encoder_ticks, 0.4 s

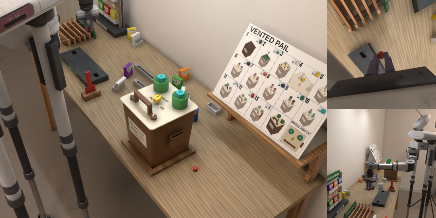R joints -67 85 93 85 99 85 111, 776 253 144, 5 6 -100, 78 -63 0, 17. Torso joints 681. Base. Camera -576 -954 1117, 66 37 -65, 50 -87 1
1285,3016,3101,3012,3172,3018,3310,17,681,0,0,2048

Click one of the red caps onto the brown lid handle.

1294,3038,3086,3203,3146,3045,3370,0,682,0,0,2048
